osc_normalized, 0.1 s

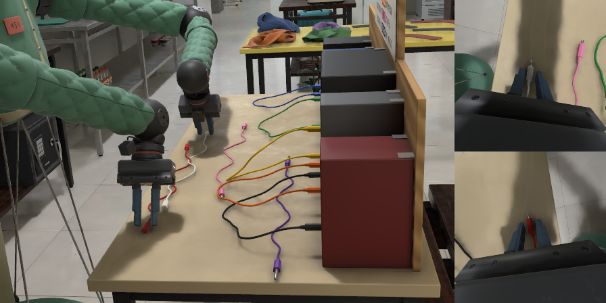R 570 -441 21, 2 -50 -86, -100 -4 0, 23. L 583 166 22, 0 50 -86, 100 -1 0, 23. Base. Camera 946 -1605 567, -16 93 -32, 99 15 -7

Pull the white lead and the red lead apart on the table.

[0.000, 0.000, 0.000, 0.000, 0.000, 0.000, 0.58, 0.001, 0.001, -0.007, 0.000, 0.000, 0.000, 0.58, 0.000, 0.000, 0.000]
